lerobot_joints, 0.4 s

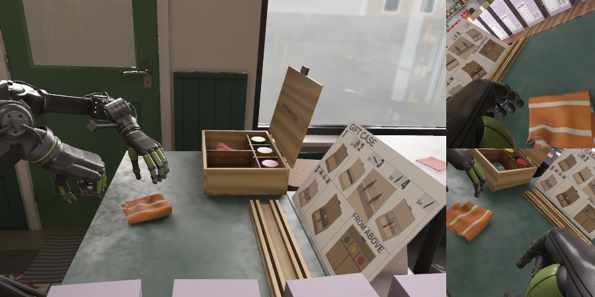R joints 135 74 -117 127 100 -59 31, 392 -218 984, -8 16 -98, 91 42 0, 19, tips 15 23 124, 15 71 126, 6 44 74, -10 41 66, -22 39 59. L joints 69 45 -67 119 57 -57 29, 478 54 886, 17 -17 -97, -69 69 -24, 72, tips 15 -3 125, 21 -90 126, 4 -90 125, -13 -91 122, -28 -91 109. Torso joints 310. Base. Camera 614 -832 1347, 9 92 -38, 100 -8 4
{"right_j1.pos": 134.8, "right_j2.pos": 74.2, "right_j3.pos": -116.9, "right_j4.pos": 126.7, "right_j5.pos": 100.1, "right_j6.pos": -59.2, "right_j7.pos": 31.4, "right_grip.pos": 20, "right_thumb_x.pos": 15.1, "right_thumb_y.pos": 22.9, "right_thumb_z.pos": 124.2, "right_index_x.pos": 15.2, "right_index_y.pos": 70.7, "right_index_z.pos": 125.7, "right_middle_x.pos": 6.4, "right_middle_y.pos": 43.7, "right_middle_z.pos": 74.0, "right_ring_x.pos": -9.6, "right_ring_y.pos": 40.6, "right_ring_z.pos": 66.0, "right_little_x.pos": -21.5, "right_little_y.pos": 39.1, "right_little_z.pos": 59.4, "left_j1.pos": 68.6, "left_j2.pos": 44.9, "left_j3.pos": -67.5, "left_j4.pos": 118.6, "left_j5.pos": 57.3, "left_j6.pos": -57.3, "left_j7.pos": 28.7, "left_grip.pos": 75, "left_thumb_x.pos": 15.2, "left_thumb_y.pos": -3.3, "left_thumb_z.pos": 124.6, "left_index_x.pos": 21.3, "left_index_y.pos": -90.1, "left_index_z.pos": 125.7, "left_middle_x.pos": 3.8, "left_middle_y.pos": -89.8, "left_middle_z.pos": 125.3, "left_ring_x.pos": -12.6, "left_ring_y.pos": -90.7, "left_ring_z.pos": 121.5, "left_little_x.pos": -27.6, "left_little_y.pos": -91.2, "left_little_z.pos": 108.5, "t1.pos": 310.1, "forward.pos": 0.0, "left.pos": 0.0, "turn_left.pos": 0.0}

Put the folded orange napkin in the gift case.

{"right_j1.pos": 134.8, "right_j2.pos": 74.2, "right_j3.pos": -116.9, "right_j4.pos": 126.7, "right_j5.pos": 100.2, "right_j6.pos": -59.2, "right_j7.pos": 31.3, "right_grip.pos": 20, "right_thumb_x.pos": 14.9, "right_thumb_y.pos": 22.3, "right_thumb_z.pos": 124.1, "right_index_x.pos": 15.1, "right_index_y.pos": 70.3, "right_index_z.pos": 125.7, "right_middle_x.pos": 6.3, "right_middle_y.pos": 43.8, "right_middle_z.pos": 74.2, "right_ring_x.pos": -9.7, "right_ring_y.pos": 40.4, "right_ring_z.pos": 66.1, "right_little_x.pos": -20.9, "right_little_y.pos": 39.2, "right_little_z.pos": 59.1, "left_j1.pos": 70.2, "left_j2.pos": 38.5, "left_j3.pos": -68.2, "left_j4.pos": 121.1, "left_j5.pos": 46.8, "left_j6.pos": -72.6, "left_j7.pos": 47.2, "left_grip.pos": 75, "left_thumb_x.pos": 15.3, "left_thumb_y.pos": -3.7, "left_thumb_z.pos": 124.5, "left_index_x.pos": 21.2, "left_index_y.pos": -89.8, "left_index_z.pos": 125.6, "left_middle_x.pos": 3.8, "left_middle_y.pos": -90.0, "left_middle_z.pos": 125.4, "left_ring_x.pos": -12.5, "left_ring_y.pos": -90.9, "left_ring_z.pos": 121.5, "left_little_x.pos": -27.6, "left_little_y.pos": -92.3, "left_little_z.pos": 108.5, "t1.pos": 310.1, "forward.pos": 0.0, "left.pos": 0.0, "turn_left.pos": 0.0}
